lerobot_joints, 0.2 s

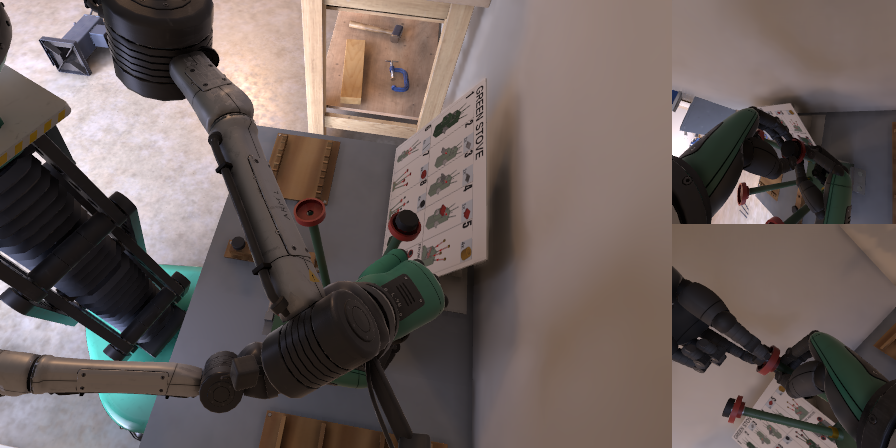R joints 39 -2 -47 45 151 -16 -25, 606 158 344, 12 99 5, 97 -11 -20, 0, tips 17 43 122, 24 52 126, 5 44 121, -10 43 56, -22 42 51. L joints 81 -3 -80 31 38 -103 91, 613 139 401, -17 11 -98, -42 -91 -3, 22, tips 15 -28 125, 25 -66 127, 7 -66 126, -10 -40 66, -21 -39 59. Torso joints 451. Base. Camera 633 -29 883, -26 42 -87, 84 55 2
{"right_j1.pos": 38.7, "right_j2.pos": -1.8, "right_j3.pos": -46.6, "right_j4.pos": 45.4, "right_j5.pos": 150.8, "right_j6.pos": -15.8, "right_j7.pos": -25.0, "right_grip.pos": 0, "right_thumb_x.pos": 16.8, "right_thumb_y.pos": 43.3, "right_thumb_z.pos": 122.0, "right_index_x.pos": 24.4, "right_index_y.pos": 52.1, "right_index_z.pos": 126.0, "right_middle_x.pos": 5.4, "right_middle_y.pos": 43.7, "right_middle_z.pos": 121.3, "right_ring_x.pos": -10.0, "right_ring_y.pos": 42.7, "right_ring_z.pos": 55.8, "right_little_x.pos": -21.9, "right_little_y.pos": 41.9, "right_little_z.pos": 50.7, "left_j1.pos": 80.7, "left_j2.pos": -2.7, "left_j3.pos": -79.7, "left_j4.pos": 31.0, "left_j5.pos": 38.0, "left_j6.pos": -102.6, "left_j7.pos": 91.2, "left_grip.pos": 23, "left_thumb_x.pos": 15.3, "left_thumb_y.pos": -28.5, "left_thumb_z.pos": 125.2, "left_index_x.pos": 24.5, "left_index_y.pos": -66.3, "left_index_z.pos": 126.6, "left_middle_x.pos": 6.6, "left_middle_y.pos": -65.6, "left_middle_z.pos": 126.1, "left_ring_x.pos": -9.6, "left_ring_y.pos": -40.2, "left_ring_z.pos": 65.6, "left_little_x.pos": -21.3, "left_little_y.pos": -38.9, "left_little_z.pos": 59.3, "t1.pos": 450.6, "forward.pos": 0.0, "left.pos": 0.0, "turn_left.pos": 0.0}

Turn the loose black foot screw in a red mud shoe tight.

{"right_j1.pos": 37.7, "right_j2.pos": 0.8, "right_j3.pos": -46.6, "right_j4.pos": 47.9, "right_j5.pos": 150.9, "right_j6.pos": -15.6, "right_j7.pos": -24.3, "right_grip.pos": 0, "right_thumb_x.pos": 20.7, "right_thumb_y.pos": 78.0, "right_thumb_z.pos": 100.9, "right_index_x.pos": 17.1, "right_index_y.pos": 28.3, "right_index_z.pos": 114.2, "right_middle_x.pos": 4.1, "right_middle_y.pos": 32.7, "right_middle_z.pos": 113.2, "right_ring_x.pos": -10.1, "right_ring_y.pos": 43.0, "right_ring_z.pos": 55.7, "right_little_x.pos": -21.5, "right_little_y.pos": 41.9, "right_little_z.pos": 50.6, "left_j1.pos": 80.3, "left_j2.pos": -1.5, "left_j3.pos": -79.7, "left_j4.pos": 34.7, "left_j5.pos": 37.9, "left_j6.pos": -103.6, "left_j7.pos": 91.6, "left_grip.pos": 7, "left_thumb_x.pos": 16.3, "left_thumb_y.pos": -47.5, "left_thumb_z.pos": 118.2, "left_index_x.pos": 22.5, "left_index_y.pos": -54.3, "left_index_z.pos": 122.6, "left_middle_x.pos": 5.6, "left_middle_y.pos": -57.6, "left_middle_z.pos": 122.1, "left_ring_x.pos": -9.6, "left_ring_y.pos": -40.2, "left_ring_z.pos": 63.6, "left_little_x.pos": -21.3, "left_little_y.pos": -38.9, "left_little_z.pos": 58.3, "t1.pos": 450.6, "forward.pos": 0.0, "left.pos": 0.1, "turn_left.pos": 0.0}
